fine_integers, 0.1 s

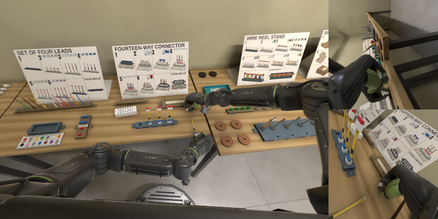R 562 -110 827, 6 18 -98, 66 73 17, 2, tips 16 34 124, 16 59 126, 7 44 65, -10 42 58, -21 41 53. L 383 -143 827, 84 7 -54, -10 99 -3, 2, tips 16 -35 124, 16 -58 125, 7 -45 63, -11 -43 56, -22 -42 51. Base. Head 3 53. Camera 98 2 1420, 60 3 -80, 5 -100 0
56204,-10975,82736,-11102,-29124,-2926,232,1562,3435,12426,1558,5945,12559,687,4388,6546,-967,4231,5840,-2124,4063,5305,38344,-14272,82703,-1294,21383,256,165,1561,-3488,12390,1584,-5778,12514,697,-4527,6338,-1051,-4303,5612,-2205,-4168,5106,0,0,0,515,9189

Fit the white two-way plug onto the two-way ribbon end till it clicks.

56263,-11254,82778,-12343,-27550,-3159,0,1594,3681,12319,1558,5646,12459,629,4388,6801,-968,4138,5977,-2111,4064,5417,38365,-14256,82718,-1294,21383,259,0,1654,-4386,12148,1685,-4922,12220,691,-4495,6343,-1071,-4328,5586,-2132,-4167,5184,9,-1,-2,514,9186
